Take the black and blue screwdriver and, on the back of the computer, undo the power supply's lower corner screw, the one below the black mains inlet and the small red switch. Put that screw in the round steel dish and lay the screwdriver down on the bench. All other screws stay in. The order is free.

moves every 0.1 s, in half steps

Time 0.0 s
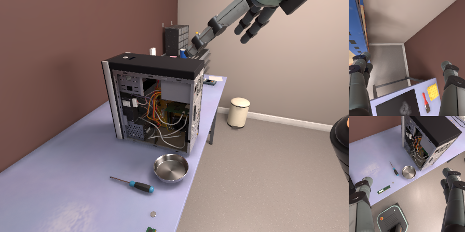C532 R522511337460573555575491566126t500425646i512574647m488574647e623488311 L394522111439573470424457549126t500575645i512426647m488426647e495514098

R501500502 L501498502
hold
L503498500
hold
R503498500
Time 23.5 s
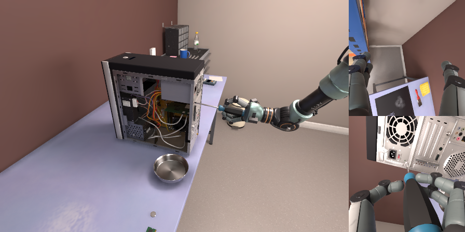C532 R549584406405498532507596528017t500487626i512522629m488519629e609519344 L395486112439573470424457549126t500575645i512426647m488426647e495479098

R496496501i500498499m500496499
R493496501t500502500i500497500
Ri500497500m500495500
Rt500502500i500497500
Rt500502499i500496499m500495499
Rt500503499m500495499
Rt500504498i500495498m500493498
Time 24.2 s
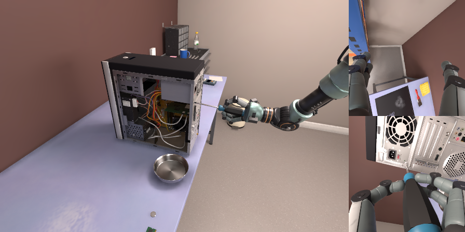C532 R549584406405498532508596527014t500489627i512521629m488519629e609519345 L395486112439573470424457549126t500575645i512426647m488426647e495478098

R489496502t500508496i500491497m500490497
R483496505m500489496
R480496504
R477494504t500509495
R476494505
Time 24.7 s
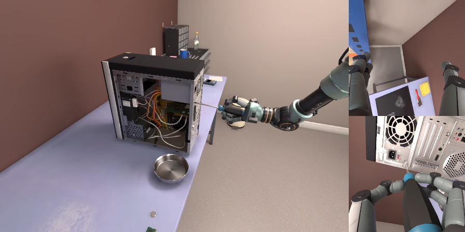C532 R549584407405498532508596527014t500489626i512521629m488519629e609519345 L396486111439573471425456549126t500575645i512426647m488426647e495479098

R474496507
R473496505
R471494507504500502500
R470494508516500497500
R470494508530500492500
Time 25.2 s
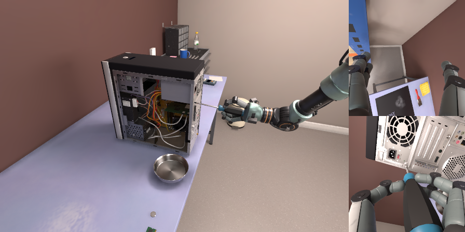C532 R548585407405498532510593535014t500489626i512521629m488518628e609520344 L396486111438573471425456549126t500575645i512426647m488426647e495479098

R468492506536500490500
R468492506538500488500 L487504503
R468492506539500490500
R468494506539500490500
R467492508540500488500
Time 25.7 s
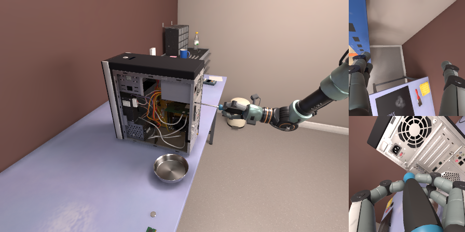C532 R548585407405498532520575563013t500489626i512521629m488517627e609520345 L396486111438573470425456549126t500575645i512426647m488426647e495478098

R467492508540500488500
R468492506540500488500
R468492506540500488500
R468492506540500488500
R468492506540500488500
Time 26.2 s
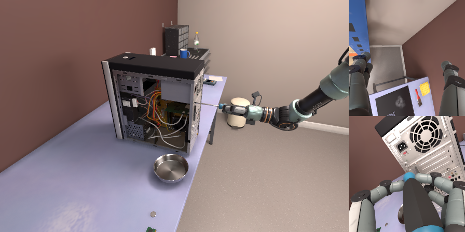C532 R548585407405498533528546584011t500489627i512521629m488513626e609519345 L396486111438573470425456549126t500575645i512426647m488426647e495478098

R468492506540500488500
R468492506540500488500
R468494506540500488500
R468494506537500491500
R468494506524500495500
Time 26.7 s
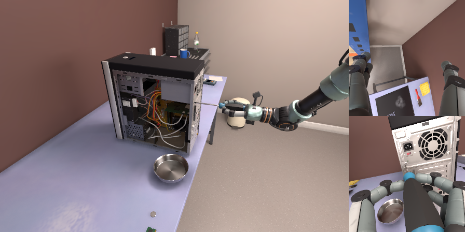C532 R548584407406497533532514594011t500489627i512521629m488511626e609520344 L396486111438573471425456549126t500575645i512426647m488426647e495478098

hold
hold
hold
hold
hold
